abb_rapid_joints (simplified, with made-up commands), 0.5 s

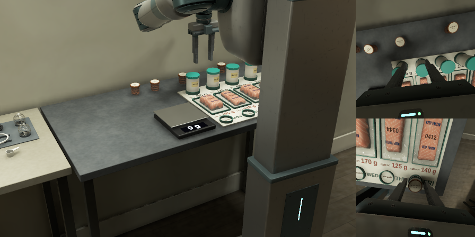R joints 74 78 -123 127 -128 56 -123, 327 -432 41, 0 0 -100, 9 -100 0, 58. L joints 67 1 -78 70 65 -92 72, 634 -87 135, 0 0 -100, 9 -100 0, 64. Torso joints 891. Base. Camera -921 709 761, 81 -35 -47, -40 -92 -1
T_ROB_R: MoveAbsJ [74.2,78.3,-123.3,127.4,-127.7,55.5,-122.9], v10, fine, tool0;
T_ROB_R: g_MoveTo 58.4;
T_ROB_L: MoveAbsJ [67.4,1.0,-78.5,70.5,64.9,-91.9,71.7], v10, fine, tool0;
T_ROB_L: g_MoveTo 64.1;
Set_torso [890.6];
Set_base [0.0,0.0,0.0];

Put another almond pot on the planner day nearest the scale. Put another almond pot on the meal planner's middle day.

T_ROB_R: MoveAbsJ [81.2,80.3,-117.9,131.7,-117.7,64.6,-126.9], v150, fine, tool0;
T_ROB_L: MoveAbsJ [65.3,14.3,-76.9,74.3,65.2,-89.3,62.4], v300, fine, tool0;
Set_base [-0.1,0.0,0.0];
